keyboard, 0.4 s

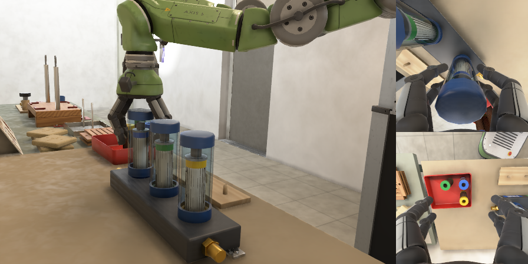R -164 78 1013, 0 100 0, 53 0 -85, 110, tips 19 -63 147, 18 63 146, -18 63 147, -18 -63 146. L -119 176 743, 0 100 0, -97 0 22, 53, tips 20 35 146, 18 -34 146, -18 -34 146, -18 34 146. Base. Camera 300, 1 21 98, 100 -3 0

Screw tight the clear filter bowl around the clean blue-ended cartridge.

L> k1 q48 z4 index 0 1 1 middle 0 1 1 ring 0 -1 0
